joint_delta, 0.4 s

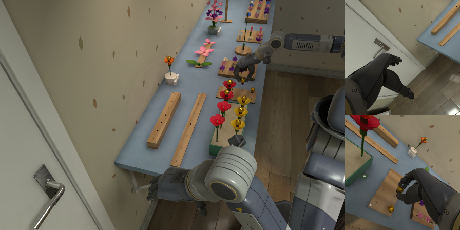R joints 87 63 -97 95 66 -49 -5, 474 -365 98, 0 0 -100, 97 25 0, 18, tips 15 30 125, 23 64 125, 6 63 125, -10 40 64, -21 40 57. L joints 90 52 -37 119 67 -111 -4, 334 421 303, 0 0 -100, -100 0 0, 96, tips 15 12 123, 21 -106 124, 4 -106 125, -13 -107 122, -28 -104 102. Torso joints 589. Base. Camera 148 676 872, 43 -59 -69, -84 -54 -6

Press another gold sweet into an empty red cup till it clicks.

R448561566638467392684497t500502499i500499500m500499500r500500500l500500500 L501498499500498501499500 T501
